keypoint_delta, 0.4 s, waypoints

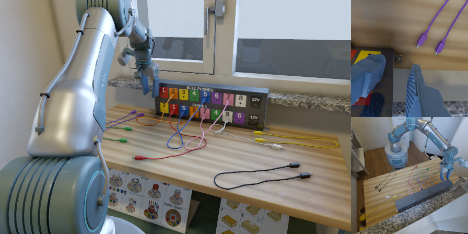R -136 338 1053, -2 94 33, -83 -20 52, 34. Base. Camera 460, -1 40 91, 100 3 0

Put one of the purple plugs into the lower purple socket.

R412566532504497513507493517 B500500500
